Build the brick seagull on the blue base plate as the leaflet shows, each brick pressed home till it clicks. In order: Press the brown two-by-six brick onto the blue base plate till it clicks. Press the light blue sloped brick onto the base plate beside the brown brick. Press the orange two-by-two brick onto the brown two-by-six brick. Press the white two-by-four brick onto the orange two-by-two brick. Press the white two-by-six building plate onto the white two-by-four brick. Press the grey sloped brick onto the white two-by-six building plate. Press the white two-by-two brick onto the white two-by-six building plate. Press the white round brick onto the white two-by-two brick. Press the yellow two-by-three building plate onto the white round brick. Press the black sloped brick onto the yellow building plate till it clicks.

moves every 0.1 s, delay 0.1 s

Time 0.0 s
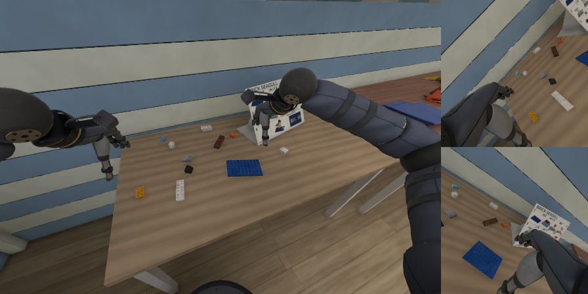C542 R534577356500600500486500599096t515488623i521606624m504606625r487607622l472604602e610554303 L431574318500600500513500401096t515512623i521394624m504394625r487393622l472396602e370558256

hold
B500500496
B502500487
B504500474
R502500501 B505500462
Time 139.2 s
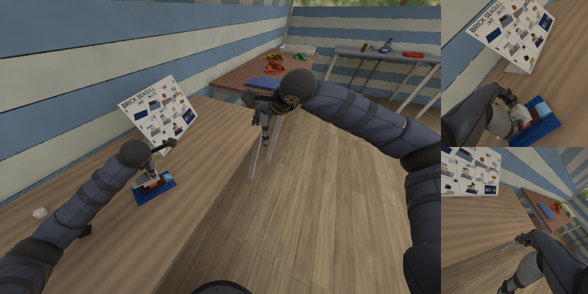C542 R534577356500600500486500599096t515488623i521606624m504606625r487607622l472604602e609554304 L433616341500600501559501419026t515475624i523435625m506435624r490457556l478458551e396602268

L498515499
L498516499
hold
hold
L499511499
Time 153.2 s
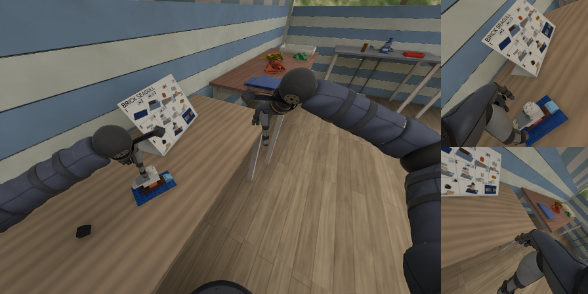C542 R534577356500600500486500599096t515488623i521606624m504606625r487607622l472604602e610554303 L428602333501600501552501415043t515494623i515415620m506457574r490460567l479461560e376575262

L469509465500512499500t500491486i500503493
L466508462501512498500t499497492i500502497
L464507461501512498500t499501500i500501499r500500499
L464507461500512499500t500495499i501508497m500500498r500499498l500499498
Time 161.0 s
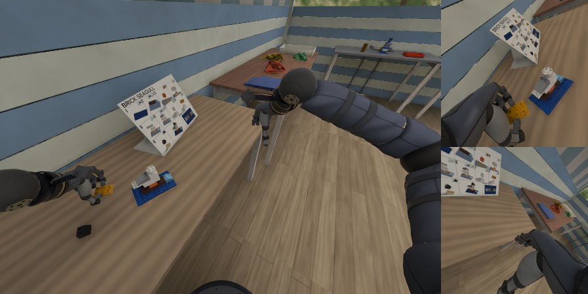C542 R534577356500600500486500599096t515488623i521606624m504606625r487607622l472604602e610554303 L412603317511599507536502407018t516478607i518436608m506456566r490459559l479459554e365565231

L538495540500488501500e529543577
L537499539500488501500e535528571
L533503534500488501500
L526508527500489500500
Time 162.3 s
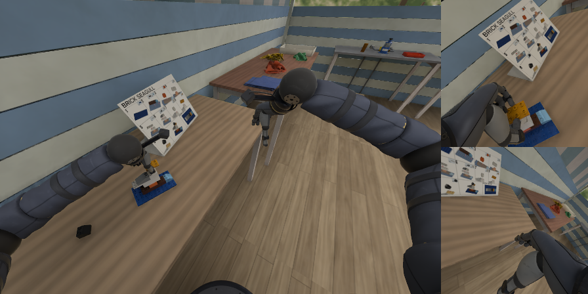C542 R534577356500600500486500599096t515488623i521606624m504606625r487607622l472604602e610554303 L434608342508599509563502422018t516478607i518436608m506456566r490459559l479459554e385584269

L500503499500499500500
L500504500
L500504500
L500504500
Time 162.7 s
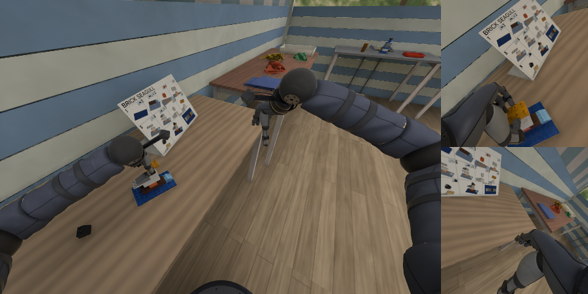C542 R534577356500600500486500599096t515488623i521606624m504606625r487607622l472604602e610554303 L434609341508599509564502423018t516478607i518436608m506456566r490459559l479459554e385585268

L500503500
L500503500
hold
hold
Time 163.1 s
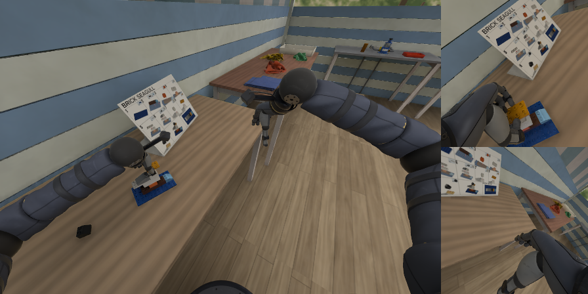C542 R534577356500600500486500599096t515488623i521606624m504606625r487607622l472604602e610554303 L434610342508599510564502423018t516478607i517436608m506456566r490459559l479459554e385585268

hold
L500502500t500494497i502508497
L500503500t500494498
Lt500498499i501503499
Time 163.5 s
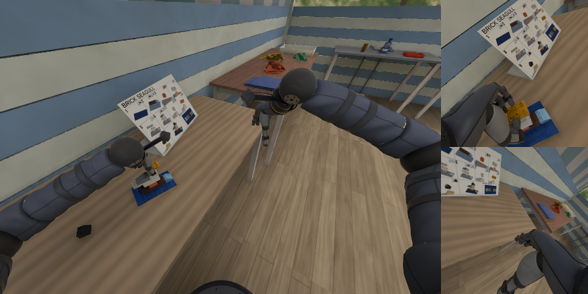C542 R534577356500600500486500599096t515488623i521606624m504606625r487607622l472604602e609554303 L434610342508599510564502423017t517477607i518435609m506456566r490459559l479459554e385585268

Lt499502500i499500500
Lt499504500i499498500
Lt499505500i499497499
Lt499505500i500496499
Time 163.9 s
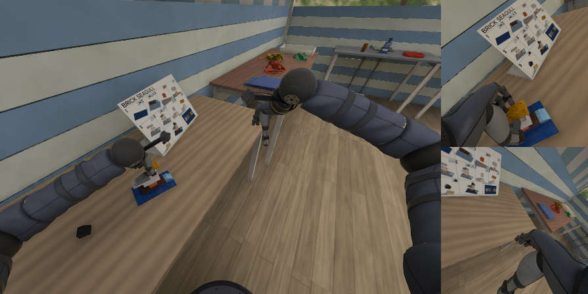C542 R534577356500600500486500599096t515488623i521606624m504606625r487607622l472604602e610554303 L434611341508599509564502423021t516480607i517433608m506456566r490459559l479459554e385585268

Lt500502500i499494500m500500502r500500501l500500501
Lt500498500i499495500m500501504r500501504l500500502
L500499500m500501505r500501504l500500503
L500498500m500501505r500500504l500500502
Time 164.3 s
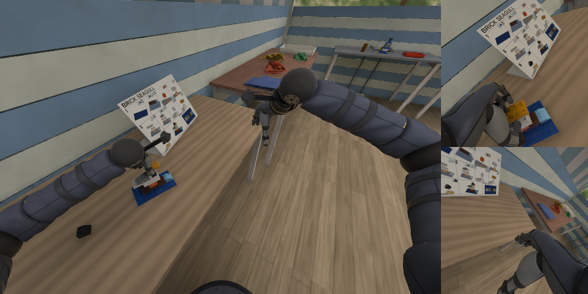C542 R534577356500600500486500599096t515488623i521606624m504606625r487607622l472604602e610554303 L434611341508599509564502423024t516481607i516427608m506457570r490460562l478459556e385585268

L500497500r500500502l500500502
L500494499m500500502r500500502
L500491499t501495500i501504500m500499501r500500502l501501503
L499490500499500501500i501505500
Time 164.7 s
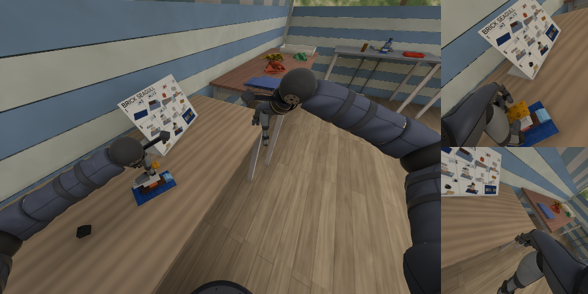C542 R534577356500600500486500599096t515488623i521606624m504606625r487607622l472604602e610554303 L434609341508599510564502423022t516479607i517428608m506457574r490460565l478460558e385585269

L500491500498500503500t501495500i501505500m500500501
L500495499498500504500i500505500
L500499498497500505500i500505500
L500501498496500505500t500498500i500505500
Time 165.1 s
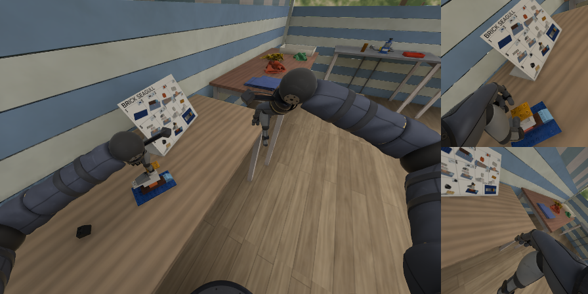C542 R534577356500600500486500599096t515488623i521606624m504606625r487607622l472604602e610554303 L433606341502600505564503423013t517474607i517435608m506457574r490460566l479460560e386583271

L500502498497500505500t501497500i501505500
Lt501496500i501505500
L500500500499500501500t500496500i500505500
L500501500t500496500i501505500
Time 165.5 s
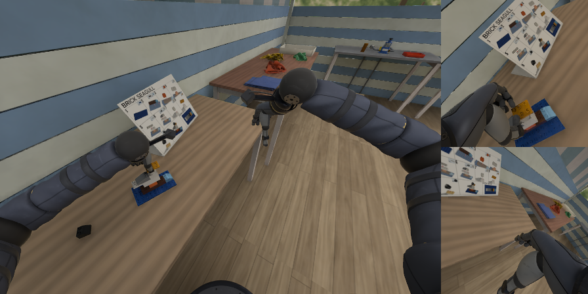C542 R534577356500600500486500599096t515488623i521606624m504606625r487607622l472604602e610554303 L433607340498600503563503423007t518470607i518440608m506457574r490460566l479460560e388583273

hold
L500502500t500497500i500502500
L500502500t500497500
L500504500t500497500
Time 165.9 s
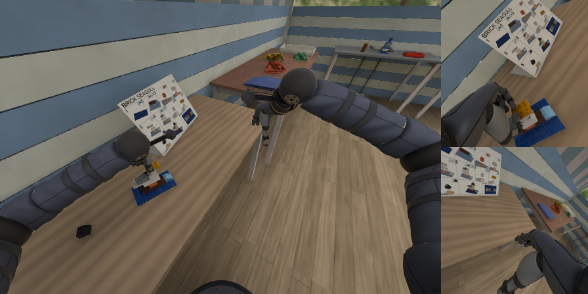C542 R534577356500600500486500599096t515488623i521606624m504606625r487607622l472604602e610554303 L433608340498600502563503423001t518466607i519444608m506457574r490460566l479460560e388583273

L500506500t500496499
L499507500t500499498i500503498m500500499l500500499
L500509499t500496497i501506497m500500497r500500497l500500498
L500510499t501494496i502508496l501500497
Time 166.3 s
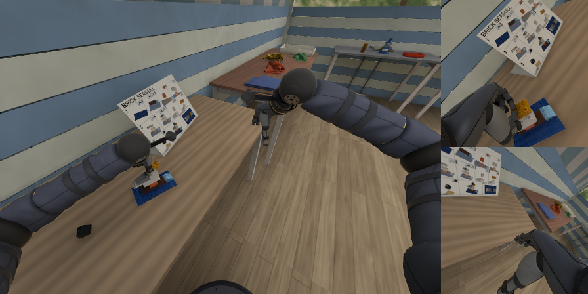C542 R534577356500600500486500599096t515488623i521606624m504606625r487607622l472604602e609554303 L433609340498600503564504423000t518462604i519446606m506457573r490460565l479460559e387584273

L500511499t501495498m500500497r500500497e498500498
L499512499i500502499m500500497r500500497l501500498
L499515500499500500500t500498501i499502500m500500497r500500497l500500498
L499518499t500499501i499501501m500500497r500500497l500500498
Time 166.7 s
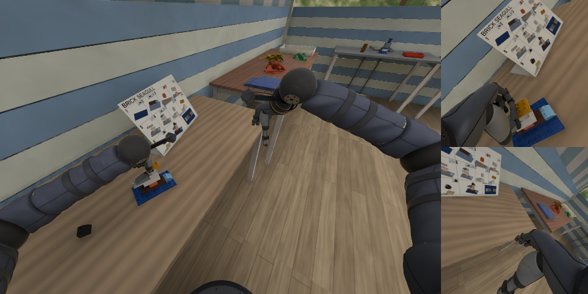C542 R534577356500600500486500599096t515488623i521606624m504606625r487607622l472604602e609554304 L433610341498600505564505423000t517460602i520448604m506457569r490460561l479460555e386584273

L499520499i500502501m500500497r500500497l500500498
Lt501498502m500500497l500499498
Lt501497502i500503501m500500497r500499497l500499498
Lt501497501i500504500m500500497l500499498
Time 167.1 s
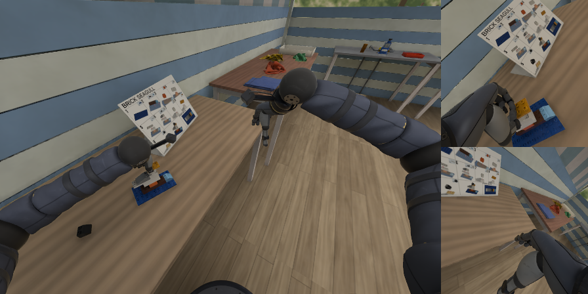C542 R534577356500600500486500599096t515488623i521606624m504606625r487607622l472604602e609554304 L433610341498600505564505423000t517460601i520448603m507457565r490460558l478459553e386584273

Lm500499498l500499498
Li500503501r500499499
L498514500m500499499
L499509500
L499504500t501500503i500500502m500500502r500500501l500501501
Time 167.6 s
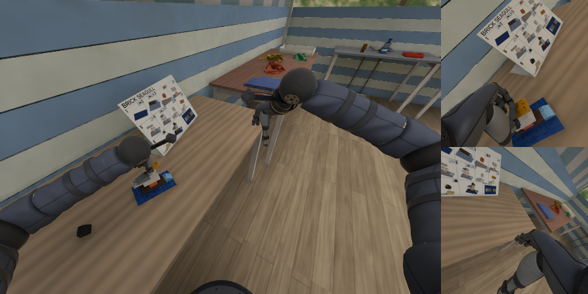C542 R534577356500600500486500599096t515488623i521606624m504606625r487607622l472604602e609554304 L433610341498600504564504423000t517460601i520448603m507455563r490458557l478458551e387584273

L500499500t501503504i499495503m500500504r500501504l501503503
L500496500t500506505i498492504m500501510r500501508l501502507
L500494501t500506504i498492503
L500492501t500505503l500500504
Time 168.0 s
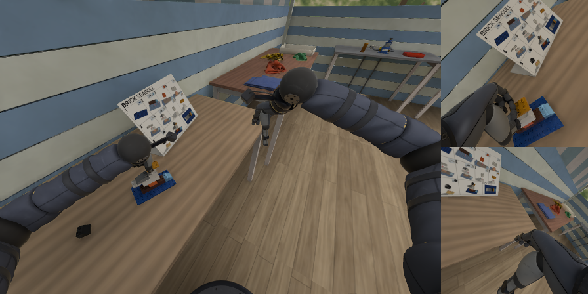C542 R534577356500600500486500599096t515488623i521606624m504606625r487607622l472604602e610553303 L433609340498600502564503423000t518463605i519443607m507457570r490460562l479461556e387583273

L500492500t500502500m500500502r500500502l500500502
L500491500m500500502r500500502
L500489499
L499485499
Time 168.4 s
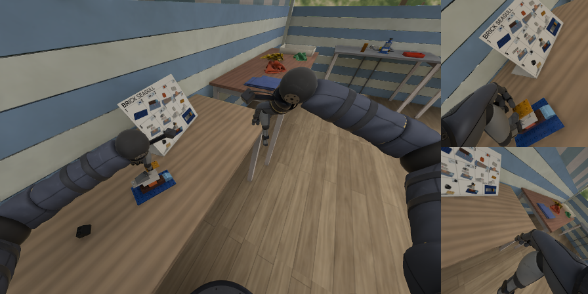C542 R534577356500600500486500599096t515488623i521606624m504606625r487607622l472604602e610553303 L433604340498600503564503423003t517466606i518440608m507457574r490460566l479461559e388581274

L498482498i500501500e496485503
L497482497t500500501e493479502
L497486496e492480500
L498493497e494488499
